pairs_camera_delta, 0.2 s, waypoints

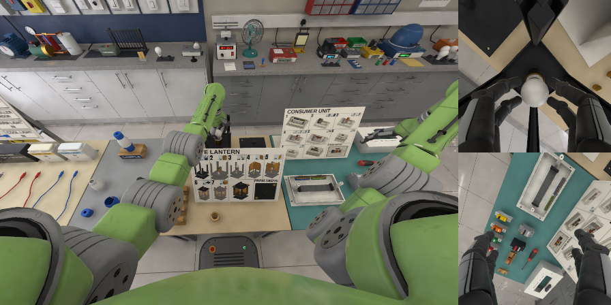R 587 -3 574, 0 55 83, -55 -70 46, 126, tips 18 -74 147, 18 74 147, -18 74 147, -18 -74 147. L -63 -108 849, 0 55 83, -67 62 -41, 43, tips 19 29 147, 18 -30 147, -18 -30 147, -18 30 147. Base. Head -2 56. Camera 794, 0 -55 -83

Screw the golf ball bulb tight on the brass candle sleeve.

R: position x=+0 y=+0 z=+0 rotation rx=+0.1 ry=+0.0 rz=+0.0 index index_x=+0 index_y=+0 index_z=+0 middle middle_x=+0 middle_y=+0 middle_z=+0 ring ring_x=+0 ring_y=+0 ring_z=+0 | L: position x=+0 y=+0 z=+0 rotation rx=-0.1 ry=-16.5 rz=-24.4 grip=-1 index index_x=+0 index_y=+0 index_z=+0 middle middle_x=+0 middle_y=+0 middle_z=+0 | base forward=+0 left=+0 turn_left=+0.0
